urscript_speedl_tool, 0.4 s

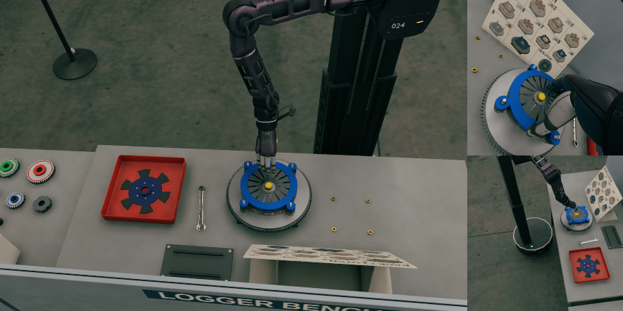R 39 1166 812, 8 100 4, -12 5 -99, 70, tips 13 -3 105, 18 81 106, 3 78 105, -11 80 102, -23 80 90. Base. Camera 2170, -6 81 58, 100 7 0

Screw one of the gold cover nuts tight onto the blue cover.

speedl(in_tool([0.000, 0.000, 0.000, 0.00, 0.00, 0.00]), a=5)
rq_move(63)
set_thumb([0.000, -0.013, -0.003])
set_index([-0.009, 0.013, -0.005])
set_middle([0.004, -0.085, -0.104])
set_ring([0.004, -0.103, -0.113])
set_little([0.015, -0.119, -0.091])
set_base([0.000, 0.000, 0.000])
